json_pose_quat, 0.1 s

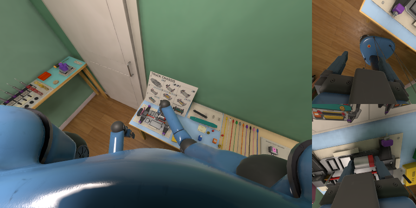R 463 -16 857, 0 0 -100, -35 -94 0, 62. L 255 250 904, 0 0 -100, 0 -100 0, 94. Base. Camera 96 7 1727, 49 5 -87, 11 -99 0
{"right": {"position": [0.463, -0.016, 0.857], "rotation": [0.001, 0.984, -0.176, -0.001], "gripper": 0.062}, "left": {"position": [0.255, 0.250, 0.904], "rotation": [0.000, -1.000, 0.000, -0.001], "gripper": 0.094}, "base": [0.000, 0.000, 0.000]}

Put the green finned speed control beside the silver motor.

{"right": {"position": [0.462, -0.016, 0.865]}}
